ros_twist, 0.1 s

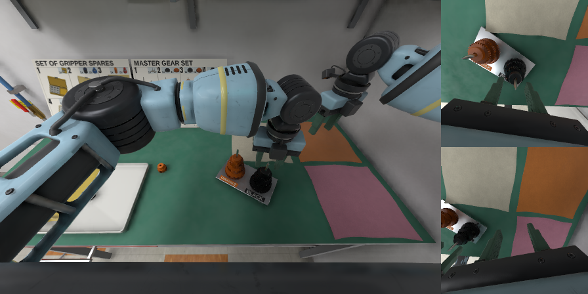R 544 -318 1003, 0 0 -100, 35 -94 0, 53. L 440 -138 955, 0 0 -100, -18 -98 0, 44. Base. Head 0 49. Camera 191 0 1312, 66 0 -75, 0 -100 0

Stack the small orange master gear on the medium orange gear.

right_twist: {linear: {x: 0.000, y: 0.000, z: 0.000}, angular: {x: 0.00, y: 0.00, z: 0.00}}
right_gripper: {position: 0.053}
left_twist: {linear: {x: 0.018, y: 0.101, z: 0.103}, angular: {x: 0.00, y: 0.00, z: 0.00}}
left_gripper: {position: 0.041}
cmd_vel: {linear: {x: 0.000, y: 0.000}, angular: {z: 0.00}}
head: {pan: 0.00, tilt: 0.00}
